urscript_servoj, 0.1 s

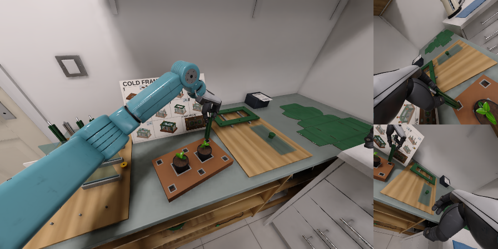R joints 130 95 -84 121 90 -85 23, 425 -428 1051, 0 0 -100, 100 6 0, 46, tips 15 16 124, 24 77 125, 6 77 125. L joints 92 3 -54 64 64 -77 -3, 633 -45 975, 1 -2 -100, -59 81 -2, 4, tips 15 -33 124, 16 -58 126, 6 -45 62. Torso joints 205. Base. Head 6 37. Camera 199 8 1271, 79 8 -61, 10 -99 0
servoj([2.2610, 1.6612, -1.4685, 2.1086, 1.5786, -1.4803, 0.3939]) # right
rq_move(133) # right
set_thumb([0.015, 0.016, 0.124]) # right
set_index([0.024, 0.077, 0.125]) # right
set_middle([0.006, 0.077, 0.125]) # right
servoj([1.5974, 0.0608, -0.9362, 1.1246, 1.1199, -1.3494, -0.0438]) # left
rq_move(246) # left
set_thumb([0.015, -0.033, 0.124]) # left
set_index([0.016, -0.058, 0.126]) # left
set_middle([0.006, -0.045, 0.062]) # left
set_torso([0.205])
set_base([0.000, 0.000, 0.0000])
set_head([0.1005, 0.6502])

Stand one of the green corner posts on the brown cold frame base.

servoj([2.2610, 1.6624, -1.4687, 2.1081, 1.5797, -1.4792, 0.3927]) # right
set_middle([0.006, 0.078, 0.125]) # right
servoj([1.5767, 0.0631, -0.9404, 1.1318, 1.1070, -1.3279, -0.0440]) # left
rq_move(255) # left
set_thumb([0.017, -0.049, 0.119]) # left
set_index([0.018, -0.042, 0.120]) # left
set_head([0.1028, 0.6504])
